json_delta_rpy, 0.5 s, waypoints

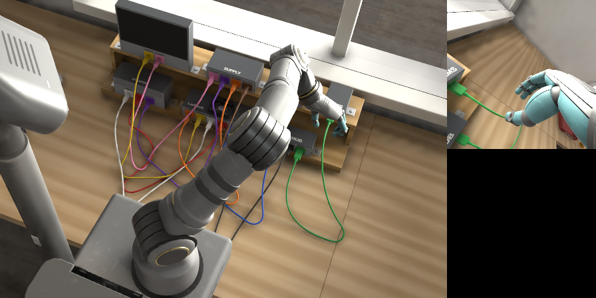R 502 -195 992, 5 -4 -100, -7 -100 3, 35, tips 13 16 105, 20 63 106, 6 63 105. Base. Camera -395 -268 2160, 53 19 -83, 39 -92 4

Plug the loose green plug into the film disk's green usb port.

{"arm": {"position": {"x": -44.2, "y": -1.9, "z": 66.7}, "rotation": {"roll": 0.7, "pitch": 0.1, "yaw": 0.0}, "grip": 0.68, "thumb": {"thumb_x": 0.0, "thumb_y": -11.0, "thumb_z": -0.1}, "index": {"index_x": 0.0, "index_y": 9.6, "index_z": -0.1}, "middle": {"middle_x": 0.0, "middle_y": 9.5, "middle_z": -0.1}}, "base": {"forward": -0.1, "left": 0.0, "turn_left": 0.0}}
